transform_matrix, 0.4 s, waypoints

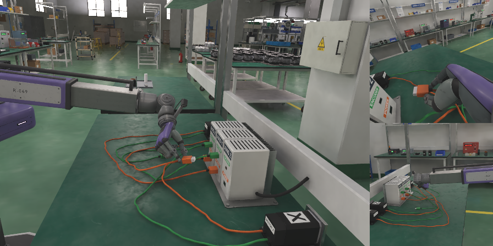R 801 80 107, 70 -24 -67, -35 -94 -3, 0, tips 15 34 122, 16 64 123, 7 33 72, -8 29 66, -17 31 58. Base. Camera 996 -693 499, -23 92 -32, 97 25 4
matrix: 0.618 -0.352 0.703 0.801 -0.258 -0.935 -0.242 0.080 0.743 -0.032 -0.669 0.107; gripper: 0.000; thumb: 0.015 0.034 0.122; index: 0.016 0.064 0.123; middle: 0.007 0.033 0.072; ring: -0.008 0.029 0.066; little: -0.017 0.031 0.058
base: 0.000 0.000 0.000

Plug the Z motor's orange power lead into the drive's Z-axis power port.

matrix: 0.678 -0.188 0.710 0.848 -0.138 -0.982 -0.129 0.047 0.722 -0.011 -0.692 0.078; thumb: 0.016 0.046 0.118; index: 0.017 0.053 0.120; middle: 0.007 0.033 0.070; ring: -0.008 0.029 0.063; little: -0.017 0.031 0.057
base: 0.000 0.001 0.000
